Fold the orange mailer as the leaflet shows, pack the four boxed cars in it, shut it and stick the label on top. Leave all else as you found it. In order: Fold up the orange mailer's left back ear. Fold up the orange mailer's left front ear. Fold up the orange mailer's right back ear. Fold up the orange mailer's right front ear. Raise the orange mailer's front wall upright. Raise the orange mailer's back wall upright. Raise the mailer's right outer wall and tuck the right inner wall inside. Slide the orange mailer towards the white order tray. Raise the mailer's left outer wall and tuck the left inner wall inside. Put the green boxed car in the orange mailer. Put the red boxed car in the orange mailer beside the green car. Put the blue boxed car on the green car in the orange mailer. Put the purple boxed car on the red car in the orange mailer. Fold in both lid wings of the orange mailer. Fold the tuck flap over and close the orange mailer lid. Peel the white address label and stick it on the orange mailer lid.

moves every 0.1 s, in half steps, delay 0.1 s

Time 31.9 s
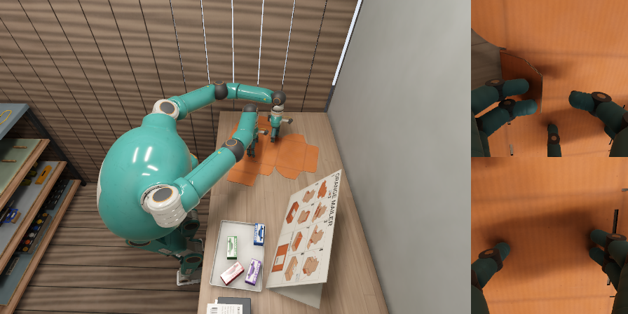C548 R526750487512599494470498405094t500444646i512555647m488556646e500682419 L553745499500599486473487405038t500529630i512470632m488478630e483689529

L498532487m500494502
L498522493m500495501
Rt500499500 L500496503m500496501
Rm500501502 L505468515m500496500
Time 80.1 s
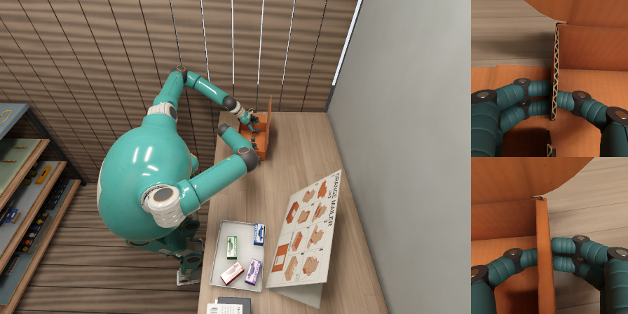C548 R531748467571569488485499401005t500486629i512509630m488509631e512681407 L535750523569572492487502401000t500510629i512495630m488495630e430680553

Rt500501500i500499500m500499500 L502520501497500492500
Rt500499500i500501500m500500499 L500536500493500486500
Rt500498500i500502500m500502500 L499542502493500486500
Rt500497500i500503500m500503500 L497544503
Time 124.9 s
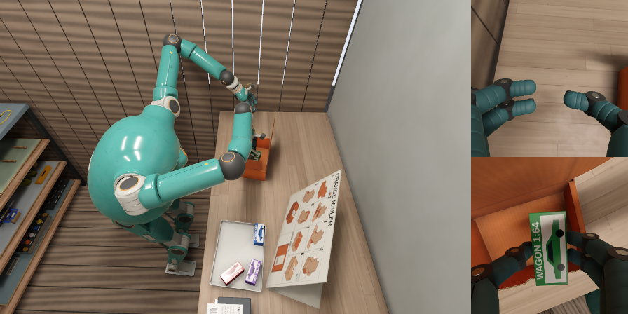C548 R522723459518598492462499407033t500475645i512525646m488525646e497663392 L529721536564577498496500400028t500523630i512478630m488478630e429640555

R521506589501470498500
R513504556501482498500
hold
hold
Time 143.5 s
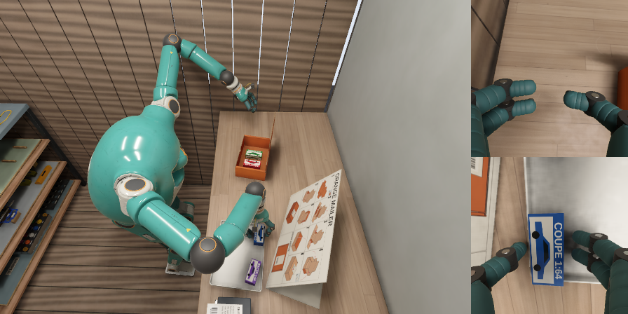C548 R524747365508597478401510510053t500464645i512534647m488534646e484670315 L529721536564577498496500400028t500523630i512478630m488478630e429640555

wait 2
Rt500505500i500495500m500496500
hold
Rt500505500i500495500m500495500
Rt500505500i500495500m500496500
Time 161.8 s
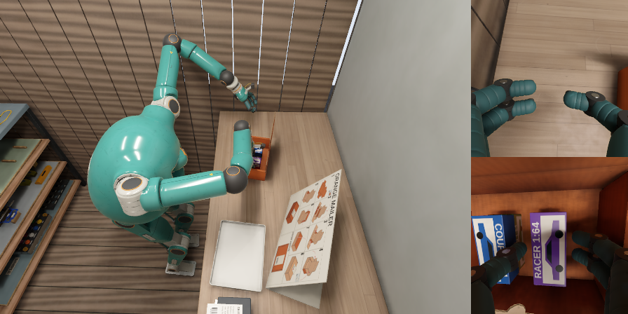C548 R522739457522597506482511402052t500464646i512534646m488534646e501672379 L529721536564577498496500400028t500523630i512478630m488478630e429640555

R500434500
R498428499
R498454499
R500484500
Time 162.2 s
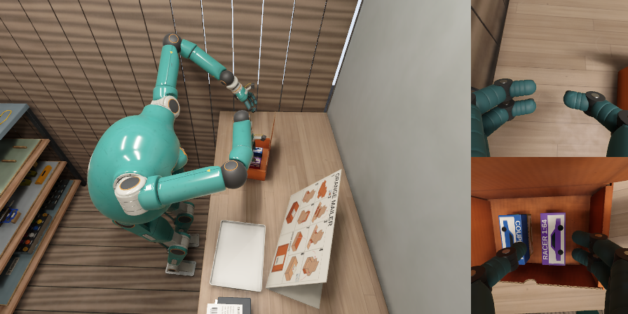C548 R522726457522597506482511402052t500464646i512534646m488534646e500664379 L529721536564577498496500400028t500523630i512478630m488478630e429640555

hold
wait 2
Lt500506506i500494506m500494506
Lt500520514i500478515m500478515
Lt500540517i500460517m500460517
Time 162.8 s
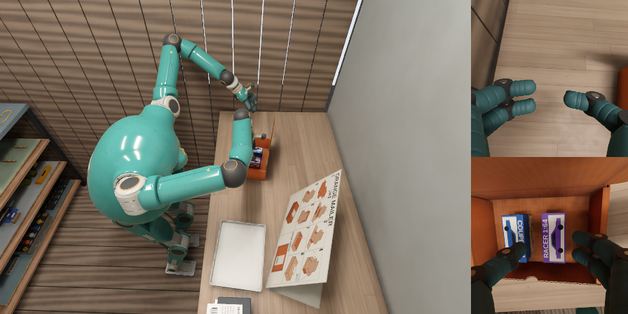C548 R522726457522597506482511402052t500464646i512534646m488534646e500664379 L529721536564577498496500400042t500530636i512471637m488471638e429640555

Lt500543509i500456509m500456509
Lt500530502
Lt500516498i500485498m500485498
Lt500506499
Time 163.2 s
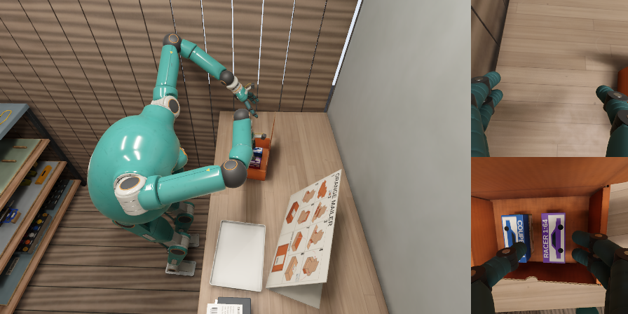C548 R522726457522597506482511402052t500464646i512534646m488534646e500664379 L529721536564577498496500400125t500571646i512430647m488429647e429640555

hold
R499496502498498499500t500504500i500496500m500496500 L497496500500500503500t500496500i500504500m500504500
R496484502500482494500t500512500i500488500m500488500 L483476501501500514500t500488500i500512500m500512500e486496498
R492470501499462492500t500512500 L466454500501500527500i500512500m500512500e477492496
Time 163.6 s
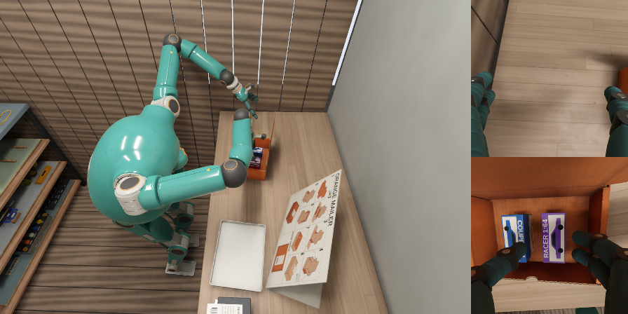C548 R522726457523597506484510402049t500466646i512532646m488533646e500664378 L528720536562579498496500400126t500572646i512430647m488429647e428640555

R490460499499452489500t500504499i500498500m500498500 L456440496500502534500t500490500i500511500m500511500e478490495
R489454498498448487500t500513496i500491498m500490498 L451434495500502540500t500493500i500511500m500511500
R490454499498444487500t500504499i500498500m500498500 L449432495500502543500t500494500i500511500m500511500
R489454501498442487500t500513497i500490498m500490498 L447432497500502543500t500495500i500511500m500511500
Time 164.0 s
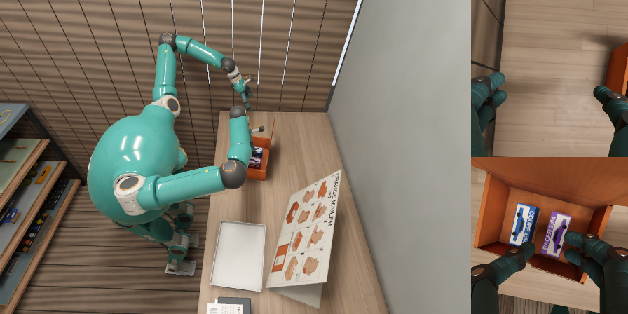C548 R519715457527595516528509404023t500481643i512521646m488521646e500659373 L517705536536593499496500400095t500558646i512447647m488446647e424638554

R489452501498442487500t500497502i500500501m500500501 L459448499500502534500t500494499i500511500m500511500
R490452499498444487500t500503499i500496499m500496499 L480476501501500517500t500493499i500511500m500511500
R490454499498444487500t500494502i500503501m500503501 Lt500492500i500512500m500512500
R490452499498442487500 Lt500491500i500512500m500512500
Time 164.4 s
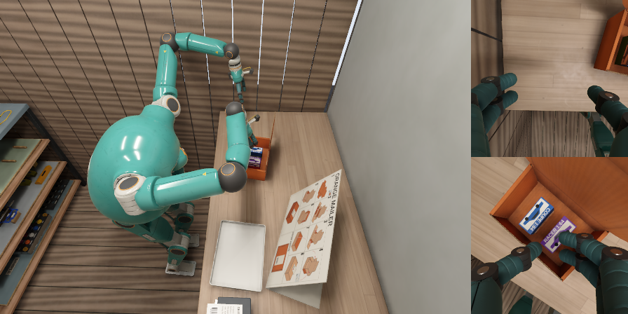C548 R517706458527593525562504422018t500483644i512518645m488518646e499655367 L511698536521598499496500400077t500552646i512458647m488458647e426639554

R487454500498442487500 Lt500491500i500512500m500512500
R490454499498444487500 L500500500t500491500i500512500m500512500
R490454499498444487500 Lt500491500i500512500m500512500
R492454501498444487500 Lt500488500i500506500m500506500
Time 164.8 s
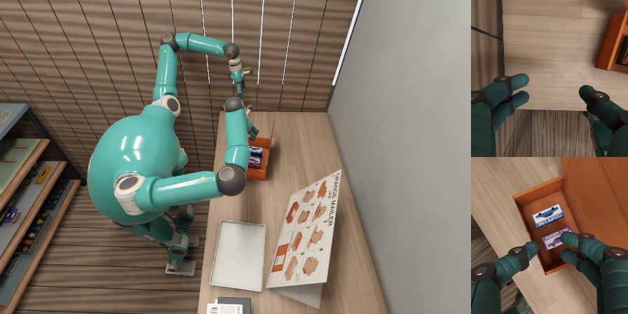C548 R515696458522591535589496455025t500479645i512521646m488521646e499653363 L511698536521598499496500400053t500541646i512472647m488472647e426639554

R492454501498442487500 Lt500488500i500505500m500506500
R490454499498442487500 Lt500488500
R493464499499456489500 Lt500497499i500504499m500504499
R497484500500480494500 Lt500489497i500511497m500510497
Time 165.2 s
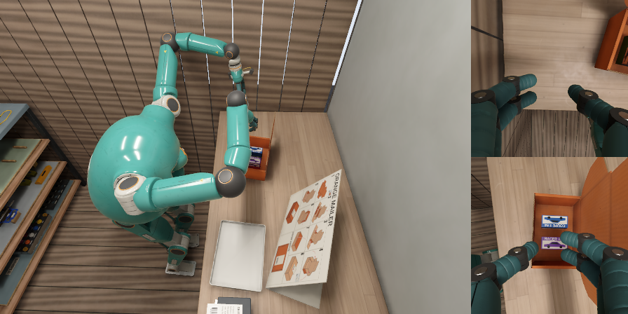C548 R512686458513590541599487497025t500478645i512521646m488521646e498652362 L511698536521598499496500400032t500527646i512478647m488479647e426639554

Lt500497500i500501500m500501500
Lt500491498i500505499m500505499
Lt500500501i500495501m500495501
B498500496
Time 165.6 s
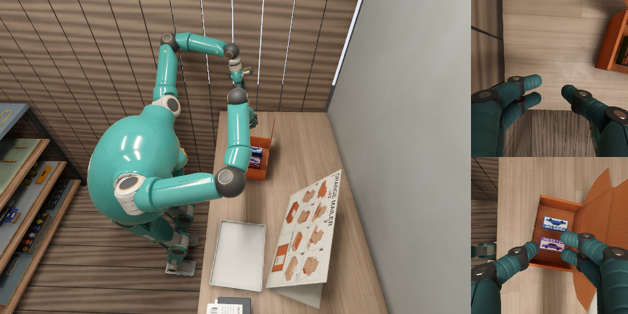C548 R512685458513590541599486501025t500478645i512521646m488521646e498652362 L511698536521598499496500400020t500520644i512483646m488483646e426639554

B493500483
B486500465
B479500449
B475500441
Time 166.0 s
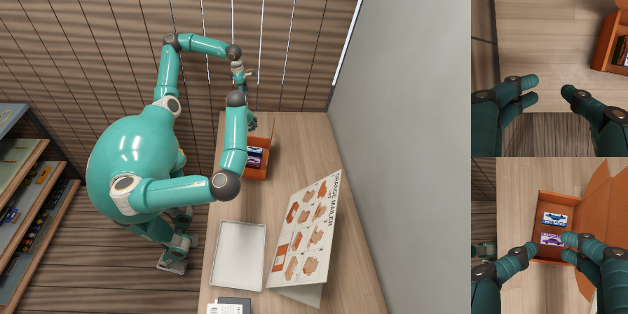C548 R510685451515590540599486494025t500478645i512521646m488521646e486652354 L515699529521598498489500401026t500522645i512479646m488479646e433639552

B474500438
B476500443
B481500454
B488500470
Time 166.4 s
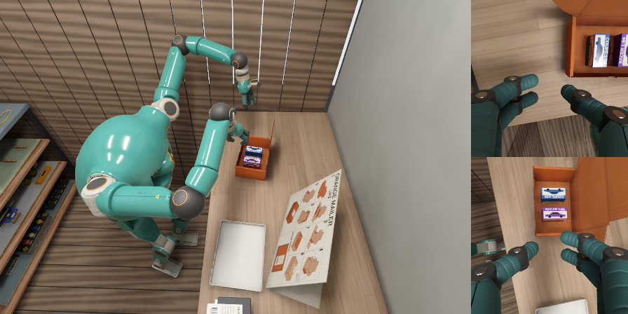C548 R502684432523590537596486476025t500478645i512521646m488521646e462653342 L520698508520598494471500404026t500522645i512479646m488479646e444639546

B495500487
hold
hold
hold
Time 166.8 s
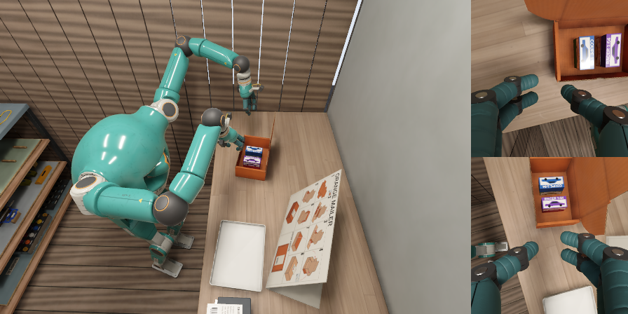C548 R500685429524590536595486473025t500478645i512521646m488521646e459653340 L521698504520598494468500405026t500522645i512479646m488479646e445639545

hold
hold
hold
hold
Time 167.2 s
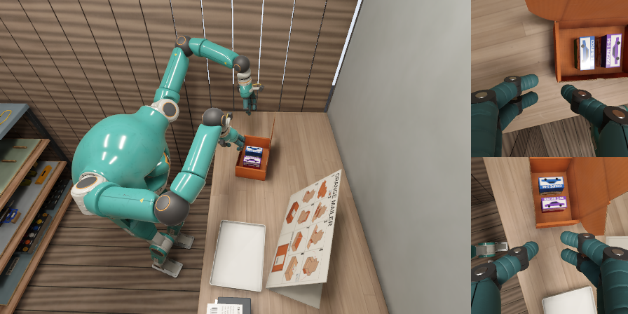C548 R500685429524590536595486473025t500478645i512521646m488521646e459652341 L521698504520598493468500405026t500522645i512479646m488479646e445639545

R542516491 L518500500497526495500
R584532482 L536498502495550490500
R599540480 L544498501495558488500
R598540481 L544498501495558488500
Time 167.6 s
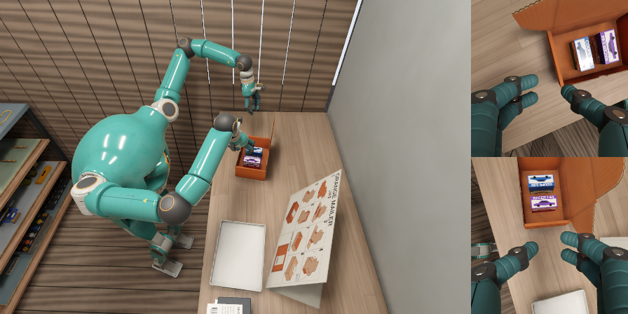C548 R517691425523590536595486473025t500478645i512521646m488521646e462657344 L529698504522596483437501422026t500522645i512479646m488479646e448643546

R598540481 L541498501495560488500
R589534482 L541498501495560488500
R554522489 L541498501496558486500
L541498501495560488500
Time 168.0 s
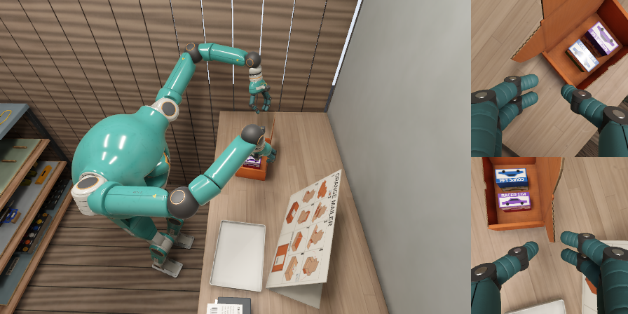C548 R532697422523590537595486473025t500478645i512521646m488521646e465662351 L537698504520594472412504453026t500522645i512479646m488479646e456650547

R501500498498502499500 L541496501495560488500
L543498500495558488500
L544500501496558486500
L540500500495556488500
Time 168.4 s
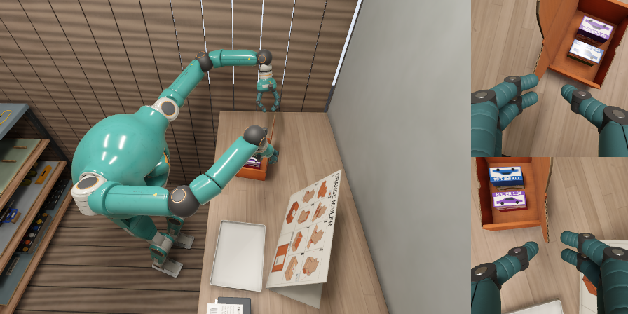C548 R532697422524590536595486473025t500478645i512521646m488521646e465662352 L546697504512591461401511496026t500522645i512479646m488479646e468662544

L524500500497534492500
hold
L500498500501502498500
hold
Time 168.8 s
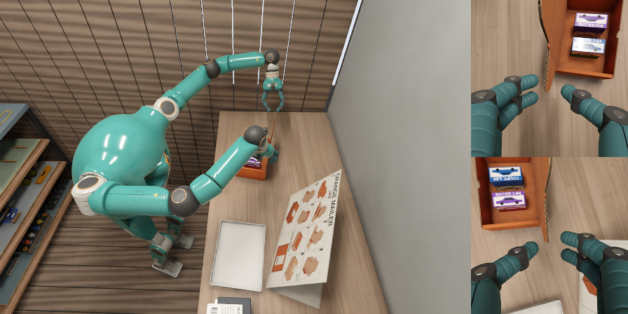C548 R532697422524590536595486473025t500478645i512521646m488521646e465662352 L549697503509590458402515511026t500522645i512479646m488479646e474665541

L500502500
R500500500
hold
R499498502
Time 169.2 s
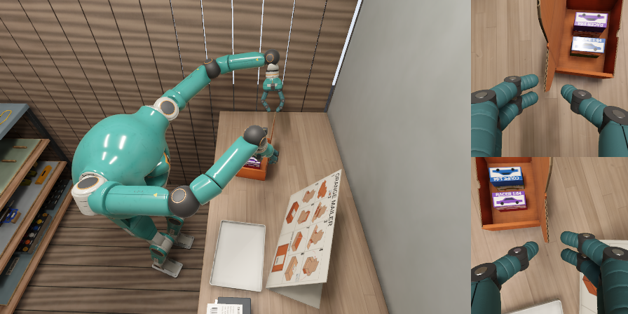C548 R532697422524590536595486473025t500478645i512521646m488521646e465662352 L549697503509590458402515511026t500522645i512479646m488479646e473665541

R500498503 L500500503
hold
hold
hold
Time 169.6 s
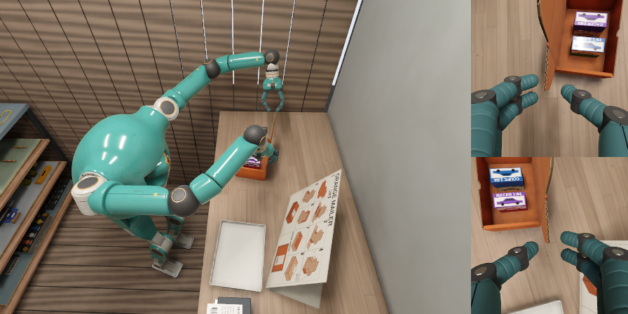C548 R532697423524590536595486473025t500478645i512521646m488521646e465662352 L549697504509590458402515511026t500522645i512479646m488479646e473665541

hold
Le503508500
Le508524499
Le508530499
Le510526498
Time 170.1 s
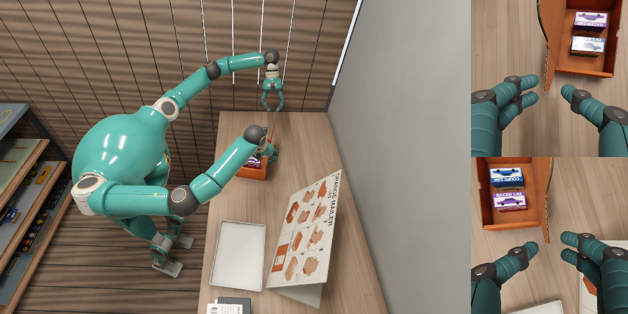C548 R532697423524590536595486473025t500478645i512521646m488521646e465662352 L549697504509590458402515511026t500522645i512479646m488479646e475669541

Re502506501 Le512530495
L500500500e515536492
L500498503e512532492
Le512528492
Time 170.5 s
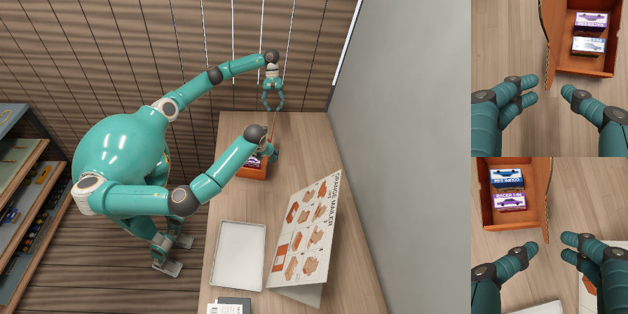C548 R532697423524590536595486473025t500478645i512521646m488521646e465662352 L549697504509590458402515511026t500522645i512479646m488479646e477676540

hold
hold
hold
hold
R500524513501504498500 L502524491500502500500
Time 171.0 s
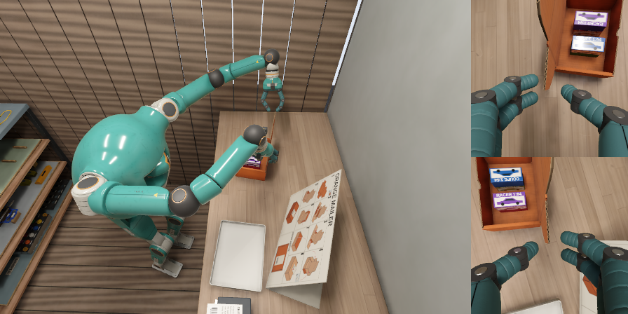C548 R532697423524590536595486473025t500478645i512521646m488521646e465662352 L549697504509590458402515511026t500522645i512479646m488479646e478678539

R499546523500508497500 L506546481498506499500
R506554524 L507554477
R511548520500502500500 L504546480
R508530512 L502528486
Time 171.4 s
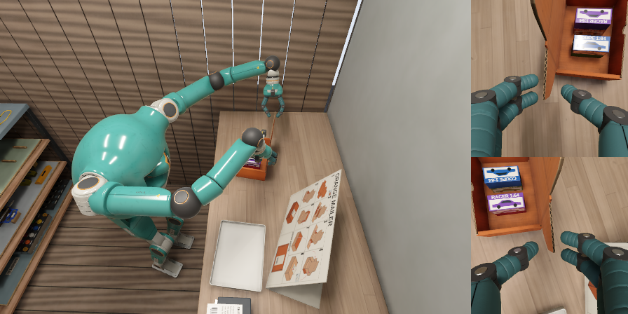C548 R533707427526590535594485469025t500478645i512521646m488521646e466667354 L550707499508590457402515514026t500522645i512479646m488479646e478683539

hold
hold
hold
hold
hold
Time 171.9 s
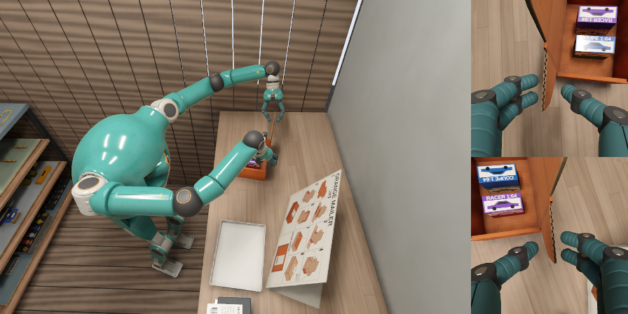C548 R533708428526590535594485469025t500478645i512521646m488521646e466668355 L550708499508590457402515514026t500522645i512479646m488479646e478683539

R501502498
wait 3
Rt500504500i500496500m500496500 Lt500496500i500504500m500504500
hold
Rt500504500m500495500 Lt500496500i500504500m500504500
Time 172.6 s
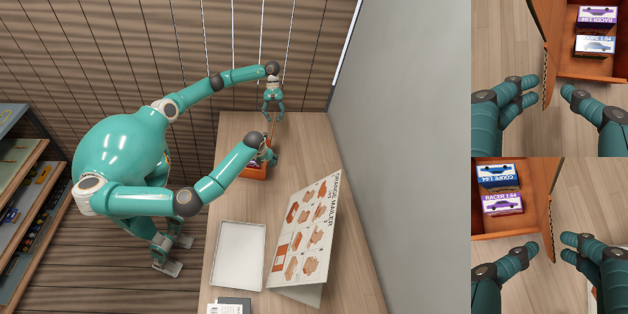C548 R534709428526590535594485469020t500481645i512518646m488519646e466668355 L550708499508590457402515514021t500520645i512482646m488481646e478683539

Rt500504500i500496500m500495500 Lt500496500i500504500m500504500
Rt500504500i500496500m500496500 Lt500496500i500504500m500504500
Rt500504500i500496500m500495500 Lt500496500i500504500m500504500
Rt500504500i500496500m500495500 Lt500496500i500504500m500504500
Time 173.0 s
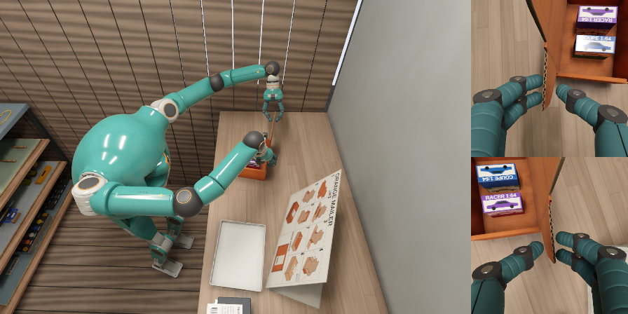C548 R534709428526590535594485469010t500486645i512514646m488513646e466668355 L550708499508590457402515514011t500514645i512486646m488486646e478683539

Rt500504500i500496500m500495500 Lt500496500i500504500m500504500
Rt500504500i500496500m500495500 Lt500496500i500504500m500504500
Rt500504500i500496500m500495500 Lt500496500i500505500m500504500
Rt500504500i500496500m500495500 Lt500496500i500505500m500505500
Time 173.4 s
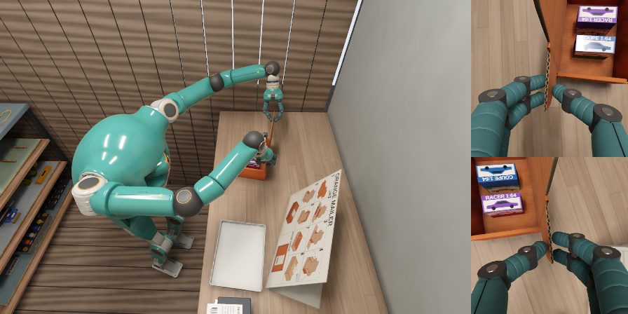C548 R534709428526590535594485469002t500490645i512510646m488509647e466668355 L550708499508590457402515514003t500510645i512490647m488490646e478683539

Rt500499500i500496500m500500499 Lt500496500i500505500m500505500
Rt500499500i500496500m500500499 Lt500500499i500501500m500501500
Rt500507497i500497498m500494497 Lt500490495i500508496m500508496
Rt500519491i500489494m500485494 L500502500t500479488i500516491m500516492
Rt500528484i500482490m500478490 Lt500472482i500522487m500521488
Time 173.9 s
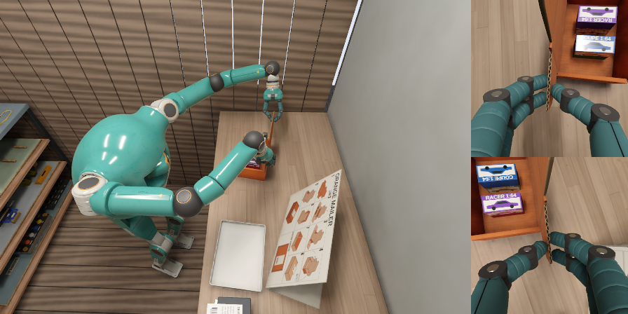C548 R534709428526590535594485469000t500491645i512507646m488507646e466668355 L550708499508590457402515514000t500509645i512493646m488493646e478683539

Rt500528482i500480489m500476488 Lt500473483i500521488
hold
Rm500476487
Lm500521489
Rt500526483
R497498500502508501500 L496498502500490503500
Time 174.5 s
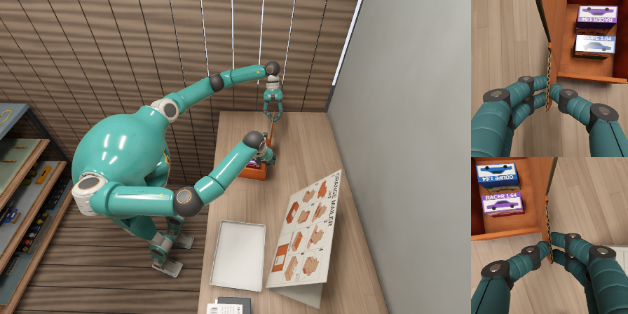C548 R534709428526590535594485469000t500493645i512507646m488507646e466668355 L550709499508590457402515514000t500507644i512493646m488493646e478683539

R493498502502520504500e498486496 L490500502500474506500
R489498504502530504500 L483500501500462506500e471496525
R485498505503536505500 L480500501500458506500
R484498510503540505500 L482500500500458506500
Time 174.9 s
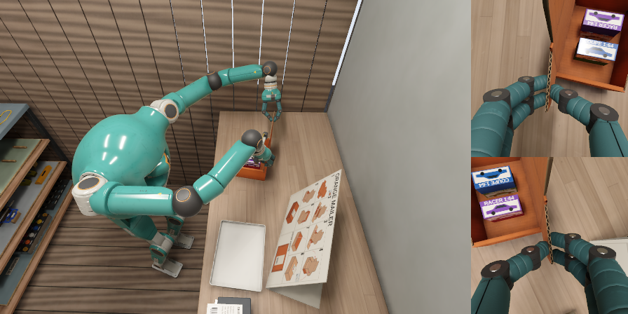C548 R531709428530590530586488450000t500493645i512506646m488507646e466665354 L547708499516590460401512489000t500507644i512494646m488493646e472682544

R485502511505542504500 L483500498499458507500
R484500513505542504500 L481500497498458506500
R484500513505542504500 L481500494496458505500i500520489m500523487
R484500515506542502500 L481502494496458505500
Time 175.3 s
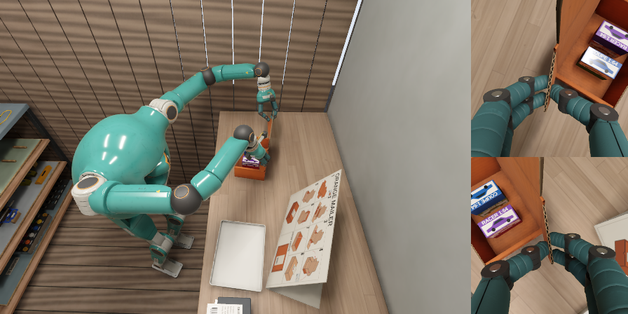C548 R529709430535591523569491429000t500493645i512506646m488507647e465662356 L544708499523591465408509462000t500507644i512494646m488492646e465678549

R486500517507542501500 L482502493495458503500
R488502516508542499500 L482502493493458505500
R490502518508542499500 L484504491492458503500
R489502519508542499500 L482504490493458502500
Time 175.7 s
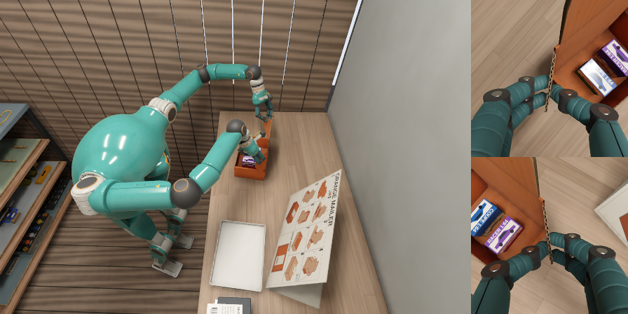C548 R526709433542590514543494410000t500493645i512506645m488507646e465660360 L540709497532590470424505435000t500507644i512494646m488492646e460679552

R489504519510542498500 L482506490492458501500
R492504519510542495500m500475486 L486506488489458501500
R493504518510540495500 L488506487489458501500e490518505
R493506518511540494500 L488508487490458499500e496518502
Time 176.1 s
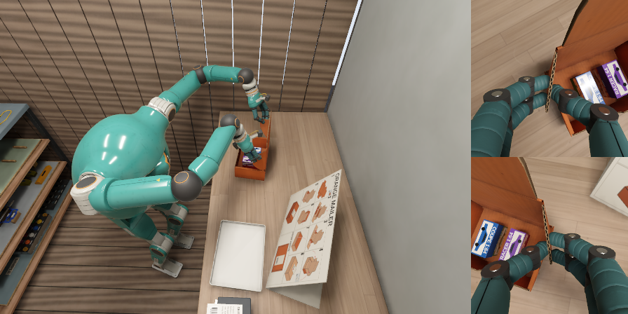C548 R524709437547588506513499401000t500493645i512506645m488507646e465658366 L537709495541588475448500414000t500507644i512494645m488492646e457682553

R496506517512542492500 L489508488489458498500e490512505
R494506519512542492500 L488508487486458498500e496516502
R498504517511540491500i500482490 L492506485485460495500e496510502
R493510515510530488500 L487512491484470494500
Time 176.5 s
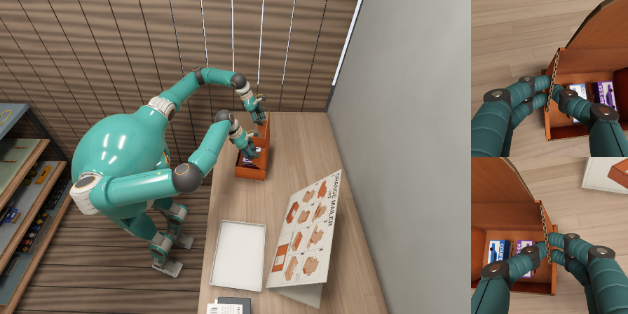C548 R522710440553585497482507402000t500492645i512505645m488506646e465659373 L534710492550584482477493403000t500507644i512495645m488492646e456684554

R481514510511514481500 L479520500481486489500t500474484i500519491
R471522506510500477500 L474528506482502484500
R469526505508490475500i500483491 L472532511483510480500
R470530504505486475500 L473536513486512480500
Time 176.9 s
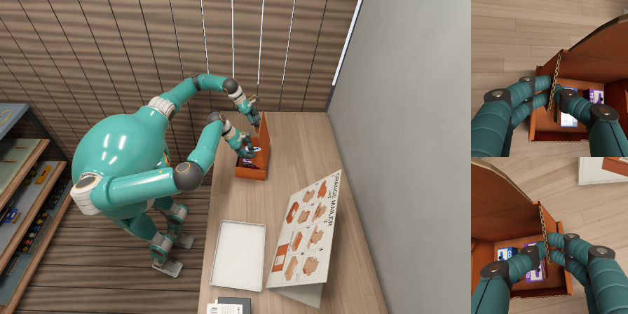C548 R518714442565576498477517404000t500492645i512505645m488506646e466660369 L529713491560576475482482403000t500508644i512495645m488492646e444702556

R472534502502486476500 L475540513489514480500
R473536503497486476500 L477544512493516478500t500473483i500516492
R476538503492486475500i500485493 L481546513497514476500
R480538501490486478500 L485546511500512476500
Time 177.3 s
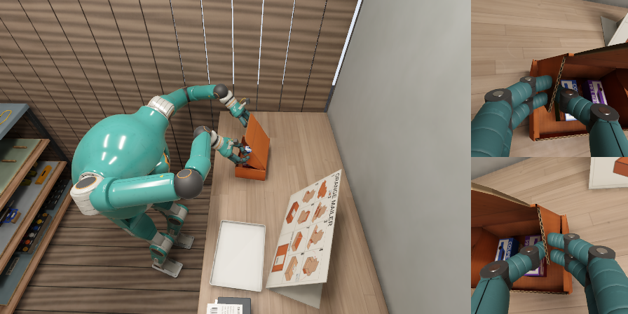C548 R512720443578562506492520402000t500492645i512504644m488506646e466663368 L523719493569562463468480407000t500508645i512496644m488492646e426718554

R486538501490490484500 L488548511501510480500
R489538501490494487500 L491548511504506483500
R492540501489494485500 L494550510506504484500
R494532500491496489500 L497542510506504490500t500471482i500514494m500520489
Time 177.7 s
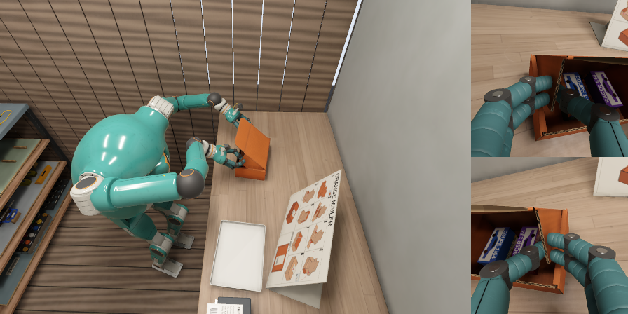C548 R508728443586550507501512401000t500491645i512504644m488506646e467668372 L520726494577549459459487409000t500509645i512496644m488495645e411728548

Ri500486495m500476486
L505516507
R504502498 L505514507502500504500
hold
Rt500516493i500493498m500488494 Lt500484492i500507498m500510495
